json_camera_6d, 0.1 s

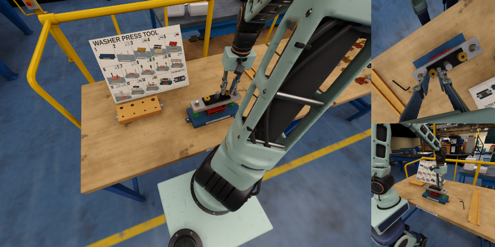R 185 -148 656, 0 53 85, -100 7 -4, 25. Base. Camera 627, 0 -53 -85
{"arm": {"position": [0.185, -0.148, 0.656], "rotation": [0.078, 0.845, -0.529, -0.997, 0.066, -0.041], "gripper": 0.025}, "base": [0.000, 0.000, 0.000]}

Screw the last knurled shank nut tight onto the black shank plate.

{"arm": {"position": [0.184, -0.148, 0.656], "rotation": [0.145, 0.839, -0.525, -0.989, 0.123, -0.077], "gripper": 0.017}, "base": [0.000, 0.000, 0.000]}
